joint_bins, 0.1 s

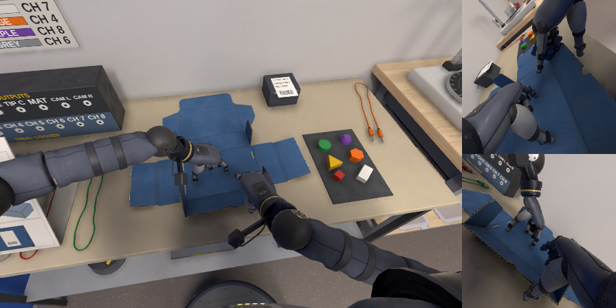R joints 0 36 -50 133 -21 -65 53, 395 -91 48, 35 8 -93, 91 21 36, 64, tips 15 -7 124, 15 101 125, 7 43 74, -10 41 66, -21 39 59. L joints 65 29 -93 93 77 -41 -15, 484 -5 16, 0 0 -100, -23 97 0, 57, tips 15 2 125, 15 -96 125, 6 -44 74, -10 -40 66, -22 -39 60. Torso joints 754. Camera 120 -12 616, 58 -9 -81, -15 -99 0

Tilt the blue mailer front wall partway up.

136 124 130 125 142 120 122 141 128 128 128 128 128 128 128 128 128 128 128 128 128 128 128 128 128 128 128 128 128 128 146 128 128 128 128 128 128 128 128 128 128 128 128 128 128 128 128
